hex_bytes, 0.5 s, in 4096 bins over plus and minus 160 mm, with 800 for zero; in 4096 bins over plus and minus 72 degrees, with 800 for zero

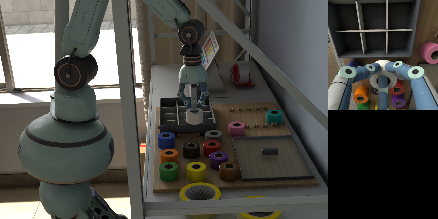R 68 617 1473, 0 100 -3, 86 -2 -51, 13, tips 0 -14 145, 12 5 145, -14 8 146. Base. Camera 736, -2 39 92, 100 5 0

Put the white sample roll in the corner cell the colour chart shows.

B2B8278AA7EA7DD7ECFFF8008008007FD8127FA800800800800800800
